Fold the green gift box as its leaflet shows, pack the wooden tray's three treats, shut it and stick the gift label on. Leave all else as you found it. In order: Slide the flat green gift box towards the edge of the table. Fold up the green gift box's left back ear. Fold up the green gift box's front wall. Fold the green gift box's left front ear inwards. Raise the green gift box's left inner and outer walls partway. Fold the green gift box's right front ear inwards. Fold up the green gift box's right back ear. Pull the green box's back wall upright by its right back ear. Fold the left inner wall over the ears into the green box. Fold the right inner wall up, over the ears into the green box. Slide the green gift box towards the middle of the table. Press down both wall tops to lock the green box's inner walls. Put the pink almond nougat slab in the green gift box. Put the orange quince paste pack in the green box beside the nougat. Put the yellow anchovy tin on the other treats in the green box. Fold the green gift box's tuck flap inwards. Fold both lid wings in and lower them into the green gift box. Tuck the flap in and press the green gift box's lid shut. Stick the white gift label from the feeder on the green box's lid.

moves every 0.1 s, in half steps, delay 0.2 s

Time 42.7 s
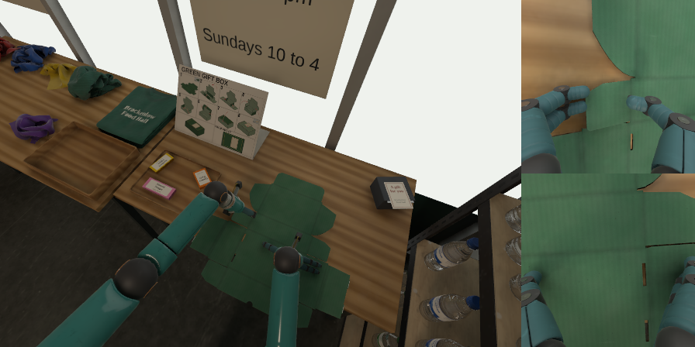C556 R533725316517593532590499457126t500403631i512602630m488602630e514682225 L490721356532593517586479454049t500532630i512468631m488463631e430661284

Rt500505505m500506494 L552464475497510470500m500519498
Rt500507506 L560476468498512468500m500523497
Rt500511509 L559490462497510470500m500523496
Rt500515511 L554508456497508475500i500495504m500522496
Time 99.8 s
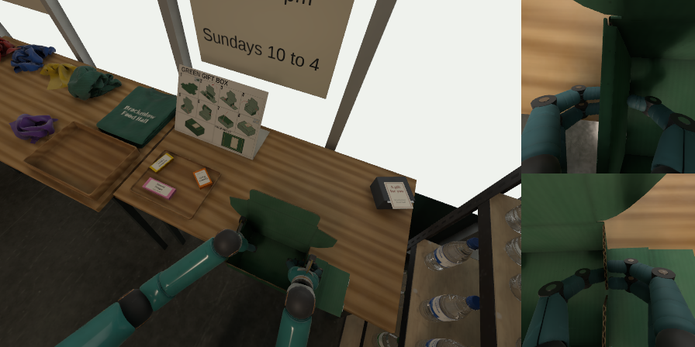C556 R544716306525577559592500461000t500491630i512505630m488506627e512701206 L487721327508594533591506460025t500531631i512489629m488489629e421690271

Lt500483491i500516495m500516494
Lt500486492m500515495
Lt500488495i500514496m500514496
Lt500486493i500516493m500516493
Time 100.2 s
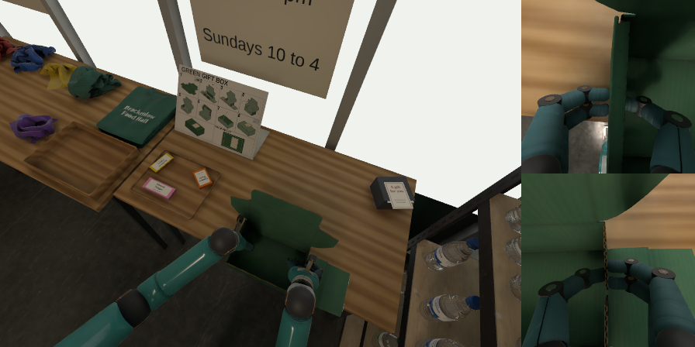C556 R544716306525577559592500460000t500491630i512506631m488506627e512701206 L486721328511594532591504459005t500519627i512496626m488497626e420690271

Lt500485492
Li500515490m500515490
R498508501t500512493i500487492m500490492 Lt500484490i500515489
R498504501t500504498i500495498m500496498
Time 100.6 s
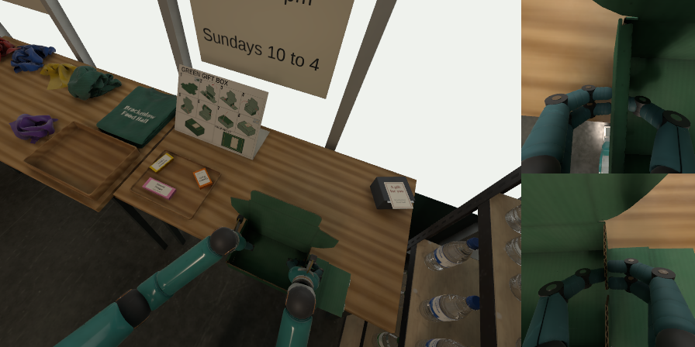C556 R544716306525577558592500460000t500491630i512506631m488506627e512701206 L486721328510594533591504459004t500520630i512499629m488499630e420690271

R498498501t500499500i500501500m500501500
R498492501t500498500i500502500m500502500
R498482501t500497500i500503500m500504500
R496454491t500496500i500503500m500505500
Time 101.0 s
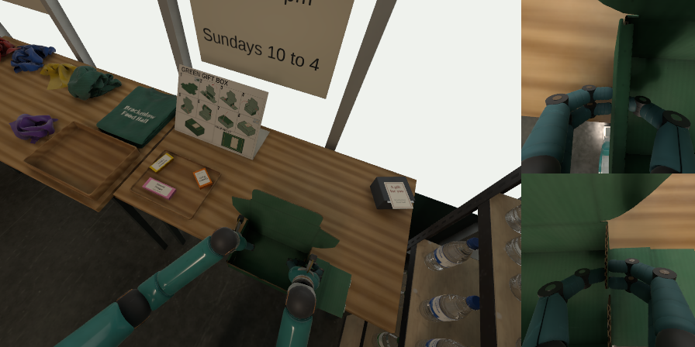C556 R544715306525578558592500460000t500490630i512507631m488507628e512701207 L486721328511594533591504459003t500520630i512499629m488500630e420690271

R496426478498498501500t500488500i500515499m500513502 L500500500
R523434460496494502500t500481499i500520499m500520502e529494504
R553462445495490503500t500483500i500519500m500518503 Lt500484491i500515488m500515489
R561494428490482507500t500490500i500511500
